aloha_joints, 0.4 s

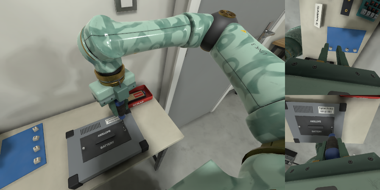R joints 110 27 -88 115 139 -113 -69, 399 -72 199, -5 -1 -100, 26 -97 0, 29. L joints 79 70 -58 113 134 -128 -4, 443 364 169, 1 -2 -100, 100 0 1, 24. Torso joints 268. Base. Camera 166 -36 503, 61 -31 -73, -45 -89 0
[1.372, 1.230, -1.014, 1.977, 2.335, -2.231, -0.062, 0.22, 1.914, 0.470, -1.544, 2.012, 2.432, -1.968, -1.213, 0.27, 0.268, 0.000, 0.000, 0.000]

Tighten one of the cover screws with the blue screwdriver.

[1.369, 1.227, -1.015, 1.973, 2.330, -2.229, -0.065, 0.22, 2.039, 0.493, -1.697, 2.034, 2.372, -1.729, -0.440, 0.00, 0.269, 0.000, 0.000, 0.000]
